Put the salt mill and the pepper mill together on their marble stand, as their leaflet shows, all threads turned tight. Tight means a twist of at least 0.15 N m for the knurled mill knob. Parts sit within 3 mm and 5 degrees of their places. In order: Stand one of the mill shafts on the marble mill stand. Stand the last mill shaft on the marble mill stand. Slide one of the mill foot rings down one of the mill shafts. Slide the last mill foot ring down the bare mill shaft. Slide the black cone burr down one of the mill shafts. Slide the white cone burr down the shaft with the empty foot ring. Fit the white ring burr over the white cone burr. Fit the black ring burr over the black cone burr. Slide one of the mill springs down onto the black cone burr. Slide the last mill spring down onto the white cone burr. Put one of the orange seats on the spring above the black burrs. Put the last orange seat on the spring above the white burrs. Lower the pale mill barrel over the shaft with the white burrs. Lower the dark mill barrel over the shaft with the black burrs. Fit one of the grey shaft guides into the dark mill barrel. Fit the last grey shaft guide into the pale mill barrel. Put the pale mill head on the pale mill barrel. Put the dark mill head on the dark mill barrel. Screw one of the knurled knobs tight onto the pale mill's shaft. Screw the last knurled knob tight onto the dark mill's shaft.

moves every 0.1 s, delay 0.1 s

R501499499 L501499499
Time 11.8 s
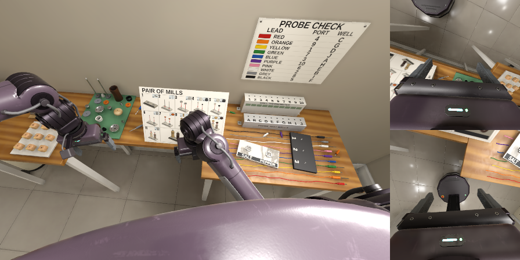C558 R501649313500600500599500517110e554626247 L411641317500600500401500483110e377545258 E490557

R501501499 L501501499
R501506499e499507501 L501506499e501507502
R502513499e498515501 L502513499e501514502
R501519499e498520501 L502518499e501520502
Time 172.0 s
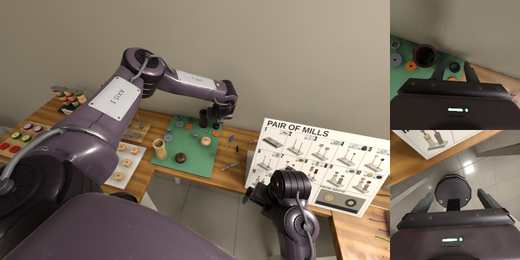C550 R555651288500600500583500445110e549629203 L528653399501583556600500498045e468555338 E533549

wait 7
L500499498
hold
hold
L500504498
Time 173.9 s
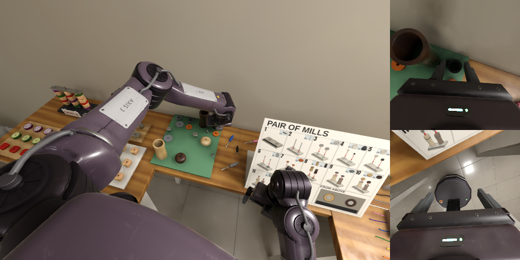C550 R555651288500600500583500445110e549629203 L529665399501583556600500498043e472562337 E533549

L500500498
hold
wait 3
L500492498
L500483498
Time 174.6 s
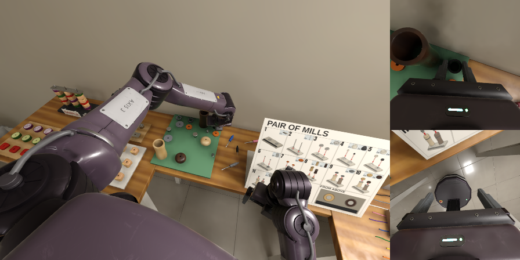C550 R555651288500600500583500445110e549629203 L529665399501583556600500498035e471562337 E533549

L500470499
L501460496
L502452493501502500500e490472502
L503448491501503500500e490470501
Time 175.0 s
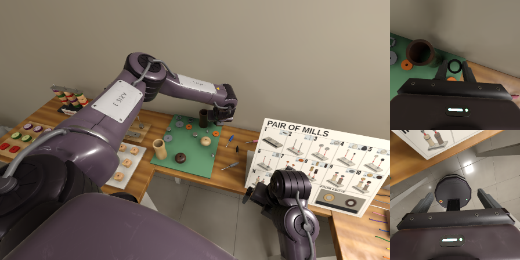C550 R555651288500600500583500445110e549629203 L529651398502583556600500497035e466552338 E533549

L504446490500503500500e492472500
L504446490
L504446490500502500500
L504447490500503500500
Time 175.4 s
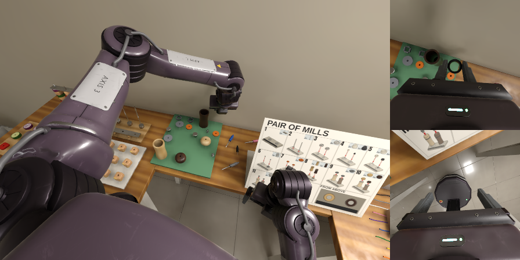C550 R555651288500600500583500445110e549629204 L531627394504583556600500493035e461539338 E533549

L503446490500503501500
L504447489500503501500
L504450490500503500500e498477493
L503456492500502500500
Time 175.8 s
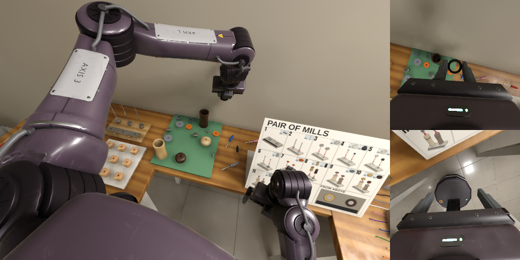C550 R556651288500600500583500445110e549629204 L532605390507583556599500488035e457529335 E533549

L503465493500502500500
L502476494e503487495
L501485496e504487495
L501491498e504491496
